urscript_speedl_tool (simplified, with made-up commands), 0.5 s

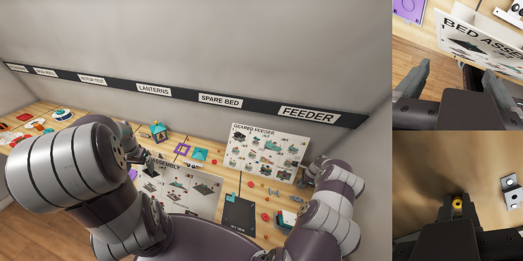R 615 767 342, 1 100 -1, -53 0 -85, 18. L -245 514 302, -1 100 1, 100 1 -9, 94. Base. Camera 1586, 0 69 73, 100 0 0

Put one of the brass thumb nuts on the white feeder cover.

right: speedl(in_tool([-0.001, 0.032, -0.077, 0.01, -0.01, -0.75]), a=5)
right: rq_move(254)
left: speedl(in_tool([0.000, 0.000, 0.000, 0.00, 0.00, 0.00]), a=5)
left: rq_move(0)
set_base([0.000, 0.000, 0.000])
